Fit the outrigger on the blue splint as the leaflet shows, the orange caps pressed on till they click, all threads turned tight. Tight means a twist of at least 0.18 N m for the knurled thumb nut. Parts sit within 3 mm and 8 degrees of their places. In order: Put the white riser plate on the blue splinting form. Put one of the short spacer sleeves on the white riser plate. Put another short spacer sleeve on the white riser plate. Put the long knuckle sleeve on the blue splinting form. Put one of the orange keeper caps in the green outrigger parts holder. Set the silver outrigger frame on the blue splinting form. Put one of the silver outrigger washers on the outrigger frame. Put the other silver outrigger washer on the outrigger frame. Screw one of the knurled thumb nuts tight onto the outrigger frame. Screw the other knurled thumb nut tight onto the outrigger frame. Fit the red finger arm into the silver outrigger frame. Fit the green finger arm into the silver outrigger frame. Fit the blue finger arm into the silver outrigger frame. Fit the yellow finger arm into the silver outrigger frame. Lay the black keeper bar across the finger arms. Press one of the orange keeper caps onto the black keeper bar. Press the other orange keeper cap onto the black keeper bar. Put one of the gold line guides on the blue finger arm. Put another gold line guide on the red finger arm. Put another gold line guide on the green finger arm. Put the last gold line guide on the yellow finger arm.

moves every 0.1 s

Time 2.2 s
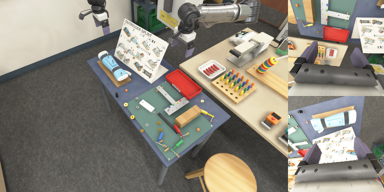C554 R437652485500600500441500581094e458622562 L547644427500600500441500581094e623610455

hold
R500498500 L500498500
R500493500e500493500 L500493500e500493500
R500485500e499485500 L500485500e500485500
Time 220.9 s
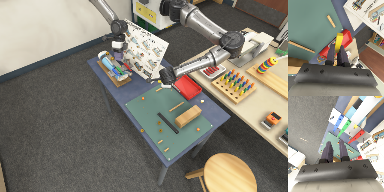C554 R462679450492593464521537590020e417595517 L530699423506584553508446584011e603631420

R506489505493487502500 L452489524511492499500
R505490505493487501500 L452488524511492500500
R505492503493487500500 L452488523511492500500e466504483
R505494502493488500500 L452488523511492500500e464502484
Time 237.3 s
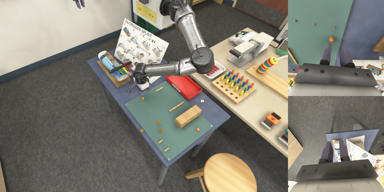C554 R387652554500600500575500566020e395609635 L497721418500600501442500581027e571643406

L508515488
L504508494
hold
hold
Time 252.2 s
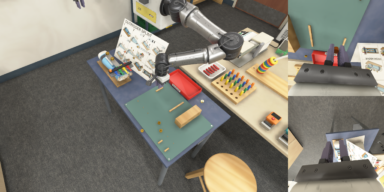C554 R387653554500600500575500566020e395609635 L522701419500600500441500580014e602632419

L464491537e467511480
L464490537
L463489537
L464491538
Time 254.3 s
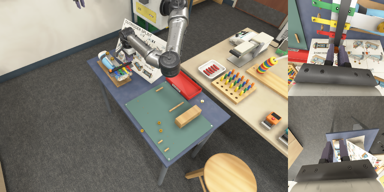C554 R387653554500600500575500566020e395609635 L475695465500600500441500580014e532650406

L500508500
L500506500
L500505500
L500505500
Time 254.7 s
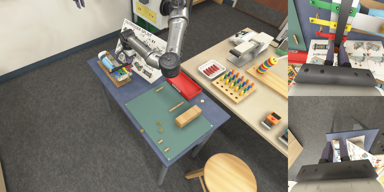C554 R387653554500600500575500566020e395609635 L475698465500600500441500580014e533651407

L500505500
L500505500
L500507500
L500508500
hold
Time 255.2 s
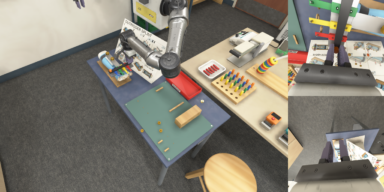C554 R387653554500600500575500566020e395609635 L475698465500600500441500581014e533652407

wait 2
L500504500
L500501500
L499500500
L499498500
hold
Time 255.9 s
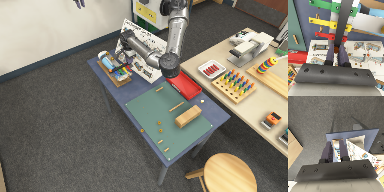C554 R387653554500600500575500566020e395609635 L475698465500600500441500580014e533652407

hold
L499498500500500500510
L499498500500500500507
hold
hold
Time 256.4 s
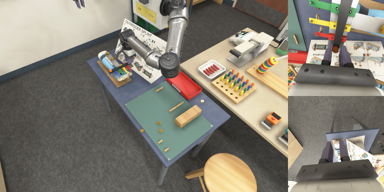C554 R387652554500600500575500566020e395609635 L475697465500600500441500580021e532651407

hold
hold
hold
hold
L501491497500500500509e502491497
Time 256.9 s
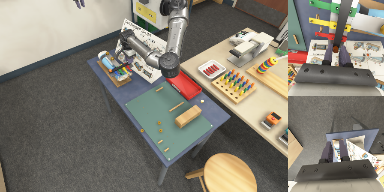C554 R387653554500600500575500566020e395609635 L475697465500600500441500580021e532651407

L502483491
L504484477
L506491463
L508501454
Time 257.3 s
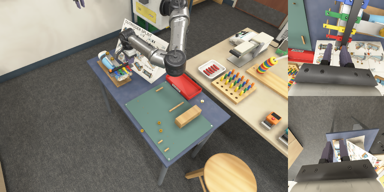C554 R387652554500600500575500566020e395609635 L477691456500600500441500580029e541645404

L509509451
L509513452
L508516453500500500500
L508517452
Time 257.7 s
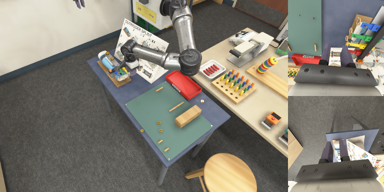C554 R387653554500600500575500566020e395609636 L481697434500600500441500581030e557644404

L508517452e521497502
L508518453e516497502
L508518453e514499502
L508518453e511502502
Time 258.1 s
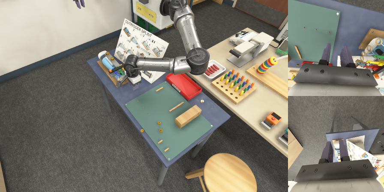C554 R387653554500600500575500566020e395609635 L485705413500600500441500581030e565643405

L508518453e507500501
L508518454e503502501
L508518453e501504501
L508519454e496505500
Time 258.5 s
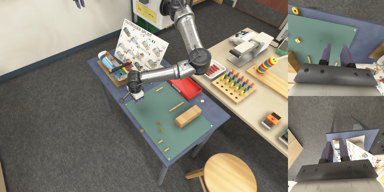C554 R387652554500600500575500566020e395609635 L489713393500600500441500581030e566644406

L508518454
L508518454
L507518454500501500500
L506518456
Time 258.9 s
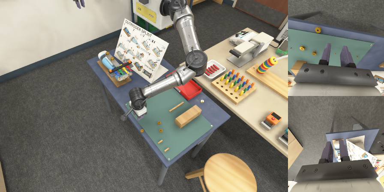C554 R387653554500600500575500566020e395609635 L493721372500600501441500581030e562648406

L505516459
L505512469
L503508480
L500504491
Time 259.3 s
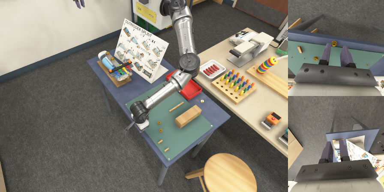C554 R387653554500600500575500566020e395609635 L496726358500600501441500581030e555651406

L499501498
hold
L500500500
L500502500
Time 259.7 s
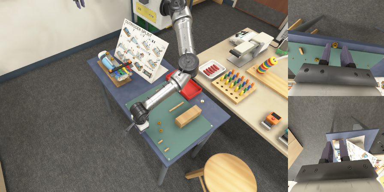C554 R387653554500600500575500566020e395609635 L496727357500600500441500581030e555652406

L500509499
L499516499
L499518500
L500517500
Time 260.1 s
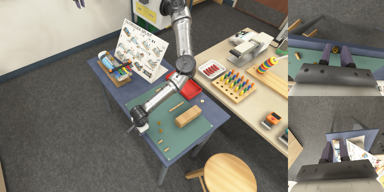C554 R387653554500600500575500566020e395609635 L495733357500600501441500581030e552655406

L500513500
L500509500
L500504500
hold
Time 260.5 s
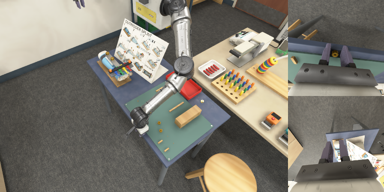C554 R387653554500600500575500566020e395609635 L495736357500600500441500581030e551657407

hold
L500500500499500500470
hold
hold
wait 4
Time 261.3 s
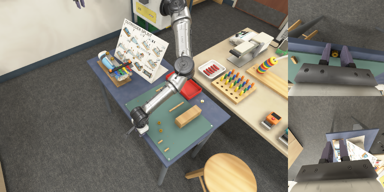C554 R387653554500600500575500566020e395609635 L495736357500600500441500581030e551657407

hold
hold
hold
hold
hold
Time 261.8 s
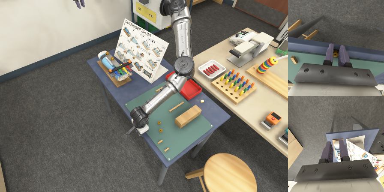C554 R387653554500600500575500566020e395609635 L495736357500600500441500581017e551657407

L499491503e503492497
L497482507500498500500
L491476518500493500500
L485475531501489500500
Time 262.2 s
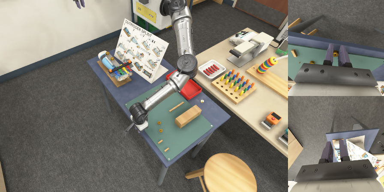C554 R387653554500600500575500566020e395609635 L493730361500600499438501578017e555652406

L482477540501488500500
L481479543501487500500
L480480544500486500500
L480480544500486500500e499492498
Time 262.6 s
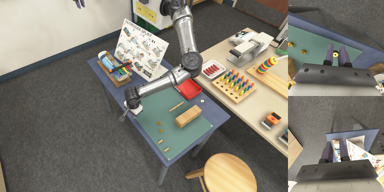C554 R387653554500600500575500566020e395609635 L485720379500600499423500564017e558649405

L480480544501486500500e496492498
L480480543501486500500
L480480544500486500500
L479480544500486500500
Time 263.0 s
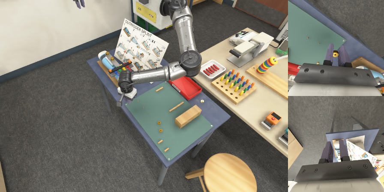C554 R387653554500600500575500566020e395609635 L476711398500600499412500547017e556647405

L480480544501486500500
L480480543501486500500
L480480543500486500500e476498500
L480480543500486500500e474496500
